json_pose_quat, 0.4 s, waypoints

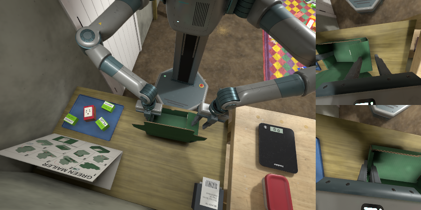R 628 -69 19, 14 1 -99, -13 99 -1, 9. L 595 193 98, 17 -20 -96, -12 97 -23, 50. Base. Camera 897 99 896, -39 -16 -91, -32 95 -3
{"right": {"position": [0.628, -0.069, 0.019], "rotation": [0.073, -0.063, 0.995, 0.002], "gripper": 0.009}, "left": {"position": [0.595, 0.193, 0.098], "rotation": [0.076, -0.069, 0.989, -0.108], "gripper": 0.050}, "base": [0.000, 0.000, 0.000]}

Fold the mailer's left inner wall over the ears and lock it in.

{"right": {"position": [0.627, -0.067, 0.014], "rotation": [0.071, -0.065, 0.995, 0.004], "gripper": 0.007}, "left": {"position": [0.597, 0.173, 0.089], "rotation": [0.078, -0.071, 0.986, -0.127], "gripper": 0.054}}
